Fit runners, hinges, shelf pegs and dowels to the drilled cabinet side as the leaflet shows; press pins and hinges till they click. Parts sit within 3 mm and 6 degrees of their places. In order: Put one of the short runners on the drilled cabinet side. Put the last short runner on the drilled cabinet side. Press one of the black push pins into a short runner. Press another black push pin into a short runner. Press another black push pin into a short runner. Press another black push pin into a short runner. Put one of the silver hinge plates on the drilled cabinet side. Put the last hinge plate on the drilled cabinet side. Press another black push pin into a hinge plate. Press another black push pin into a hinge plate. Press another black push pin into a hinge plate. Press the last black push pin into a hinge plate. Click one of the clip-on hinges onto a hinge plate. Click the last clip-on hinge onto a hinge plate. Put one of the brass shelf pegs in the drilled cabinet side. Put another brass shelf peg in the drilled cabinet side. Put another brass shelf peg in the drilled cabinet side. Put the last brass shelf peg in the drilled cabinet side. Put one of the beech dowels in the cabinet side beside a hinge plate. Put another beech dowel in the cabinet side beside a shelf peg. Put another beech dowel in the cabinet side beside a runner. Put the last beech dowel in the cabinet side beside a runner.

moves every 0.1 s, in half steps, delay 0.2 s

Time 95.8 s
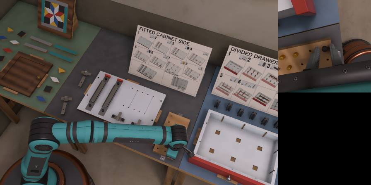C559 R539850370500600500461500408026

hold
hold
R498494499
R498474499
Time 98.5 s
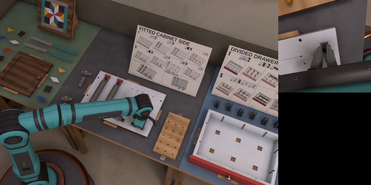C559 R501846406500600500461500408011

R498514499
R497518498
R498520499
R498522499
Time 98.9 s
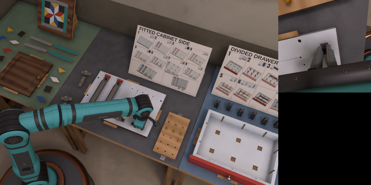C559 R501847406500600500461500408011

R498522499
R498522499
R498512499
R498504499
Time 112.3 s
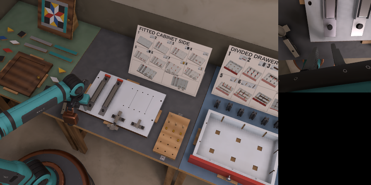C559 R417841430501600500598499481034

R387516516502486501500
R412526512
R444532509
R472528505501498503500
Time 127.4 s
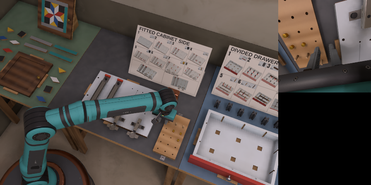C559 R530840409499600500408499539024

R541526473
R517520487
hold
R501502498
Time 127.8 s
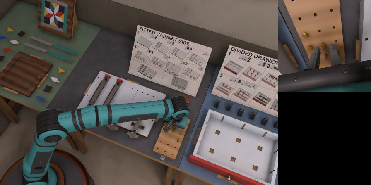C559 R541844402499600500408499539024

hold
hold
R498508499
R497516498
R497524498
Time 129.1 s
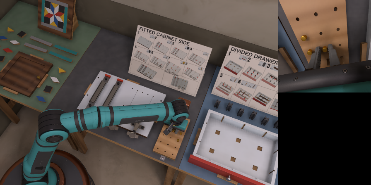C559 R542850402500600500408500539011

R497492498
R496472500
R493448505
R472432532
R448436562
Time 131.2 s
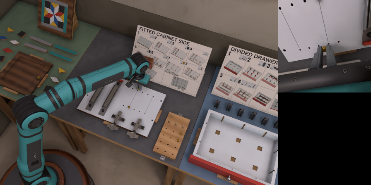C559 R495843463500600499408500539010

hold
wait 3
R497500498
R497504498
R497508498
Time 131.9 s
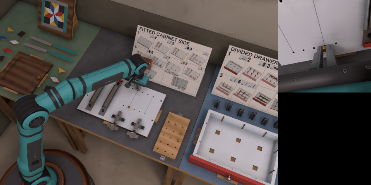C559 R494847464500600500408500539010

R498510499
R498512499
R498512499
R498508499
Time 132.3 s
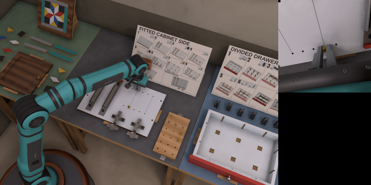C559 R494848464500600500408500539010

hold
hold
R498498499501500498510
R498494499501500498509
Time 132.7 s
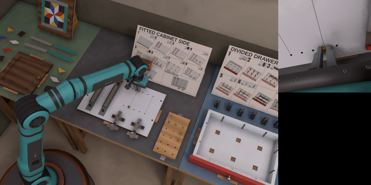C559 R494850464500600500408500539010

R499474497
R503452490500500500500
R526440467
R551442439500500500505
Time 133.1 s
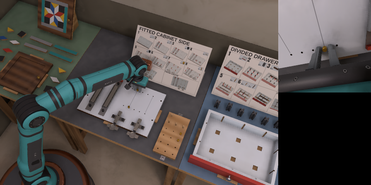C559 R494850464500600500408500539019

R572460415
R583478404
R584492398
R587496397
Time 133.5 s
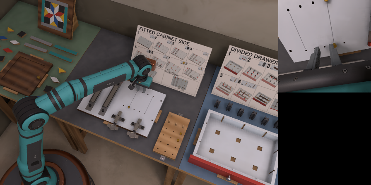C559 R501841457500600500408500539024

R587498397
R587498397
R587498397
R587496397
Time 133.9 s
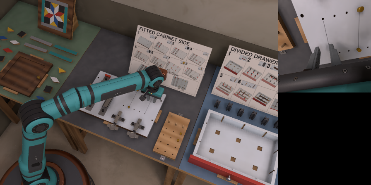C559 R515840440500600501408500539024

R587498397
R587498397
R587498397
R586500399
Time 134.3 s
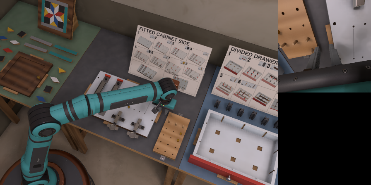C559 R530840423500600501408500539024

R579506407
R567514419
R546522441
R527524465
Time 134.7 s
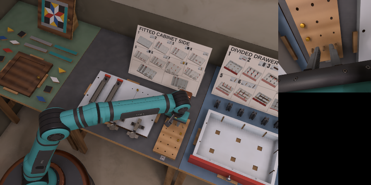C559 R544841406500600501408500539024

R510518483
hold
hold
hold
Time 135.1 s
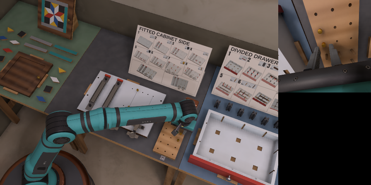C559 R551845398500600500408500539024

R498498499
hold
R498504499
R498512499
R499520497
R499522497
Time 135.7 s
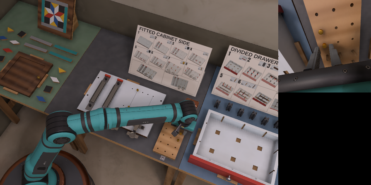C559 R551845398500600500408500539024

R499518497
R497510498
R497504498
hold
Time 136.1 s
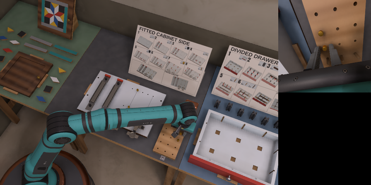C559 R551849398500600500408500539024

R498498499
R498498499500500500476
hold
hold
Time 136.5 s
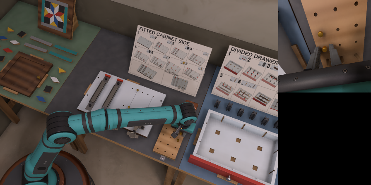C559 R551850398500600500408500539024

hold
R498492499
R496472500
R489448503
R460432521
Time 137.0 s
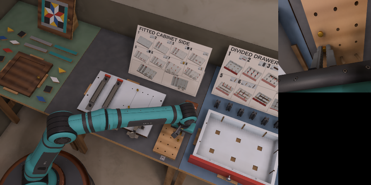C559 R551850398500600500408500539010

R428434542
R398452561
R384474569
R378490573
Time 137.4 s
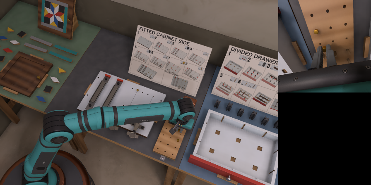C559 R546842401500600500408500539010

R378496573
R375496573
R378500573
R389516565
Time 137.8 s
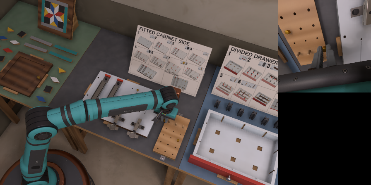C559 R527839413500600499408501539010

R406532555
R438542536
R466542520
R485528505
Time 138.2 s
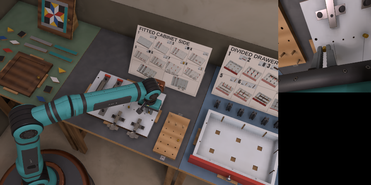C559 R508841425500600499408501539010

R496512500
hold
hold
hold
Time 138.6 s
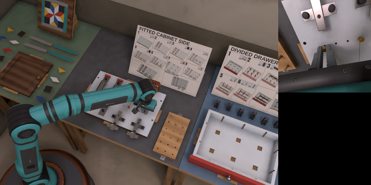C559 R504847427500600500408500539010

hold
R498500499
R498504499
R497508501
R498510499
R497512498
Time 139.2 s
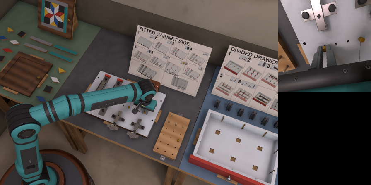C559 R504848427500600500408500539010

R497512498
R498510499
hold
hold
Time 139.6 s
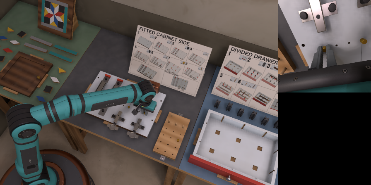C559 R504850427500600500408500539010

R498498499500500500510
R498494499500500500509
R502472497
R508448491
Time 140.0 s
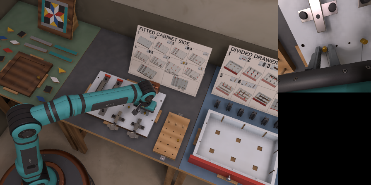C559 R504850427500600500408500539020

R533438466
R562444441500500500505
R588464419
R600482410
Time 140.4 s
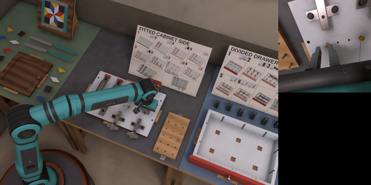C559 R507843425500600500408500539020

R602494406
R603496405
R603498405
R603500405
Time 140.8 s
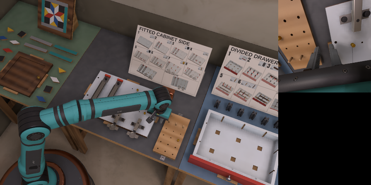C559 R523840410499600500408499539024

R595506411
R583514423
R560522444
R536526465
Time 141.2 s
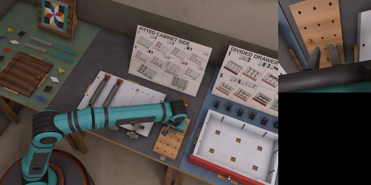C559 R540841395499600500408499539024

R514520483
hold
hold
hold
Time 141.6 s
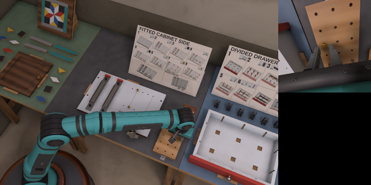C559 R547845389500600500408500539024

hold
R498508499
R499518497
R499524497
R499522497
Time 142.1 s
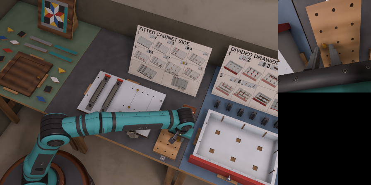C559 R547846389500600500408500539024

R498514499
R498508499
hold
hold
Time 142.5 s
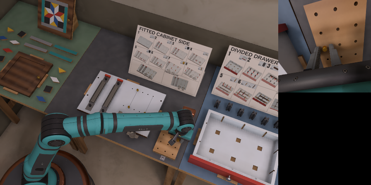C559 R547850389500600500408500539024

R497498498501500498476
hold
R497496498
hold
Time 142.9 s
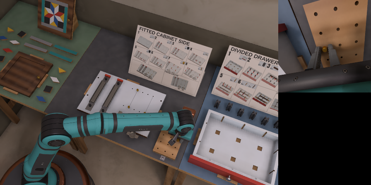C559 R547850389500600500408500539011

R498492499
R498474499
R494452506
R482434531
R466432563
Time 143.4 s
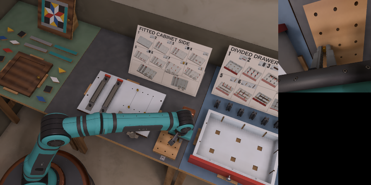C559 R547849389500600500408500539010

R452450595
R442472612
R441490618
R440496620
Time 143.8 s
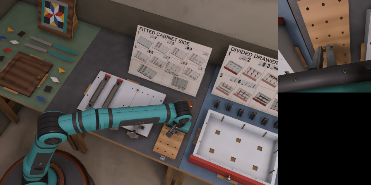C559 R543839397501600500408501539010

R438496619502500501500
R438496619
R438496619
R439498622
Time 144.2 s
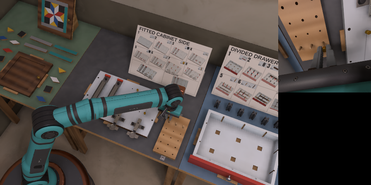C559 R533839417500600500408501539010

R439500622
R441504618
R446518605
R456532585
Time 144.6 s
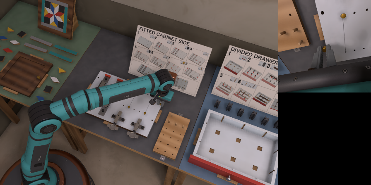C559 R524839438500600500408500539010

R469540554
R485538526
R493524508
R497512501
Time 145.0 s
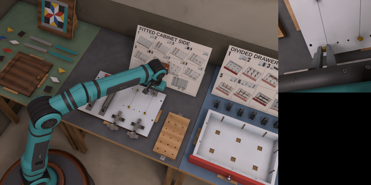C559 R516843454500600500408500539010

hold
hold
hold
R498500499
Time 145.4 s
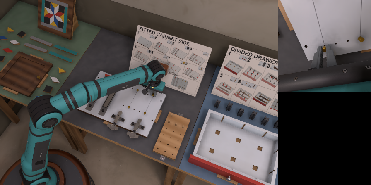C559 R516847455500600500408500539010

R498504499
R498506499
R498508499
R497510498
R497512498
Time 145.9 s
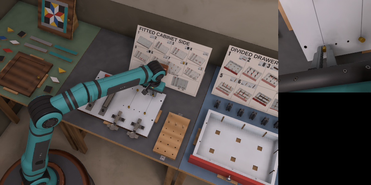C559 R516848455500600500408500539010

R497510498
hold
hold
hold
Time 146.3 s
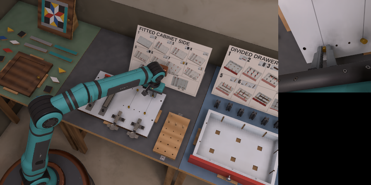C559 R516850455500600500408500539010

R499496497500500500510
R499496497500500500509
hold
hold
R497484498
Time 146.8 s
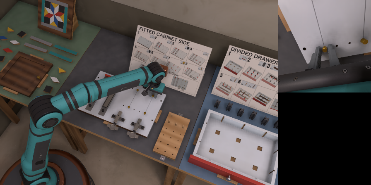C559 R516850455500600500408500539019

R499462495
R509444475
R527438444
R545450413
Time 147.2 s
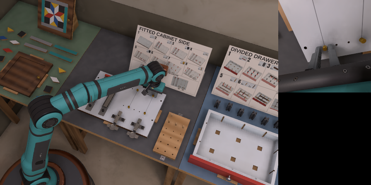C559 R516847455500600500408500539019

R556470391
R561486383
R561496378
R558500383
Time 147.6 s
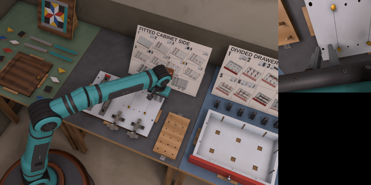C559 R523840441500600501408500539019

R553502392
R544504412
R532508436
R517508462
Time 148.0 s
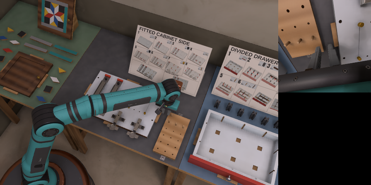C559 R533841422500600501408499539019

R506504481
hold
hold
hold
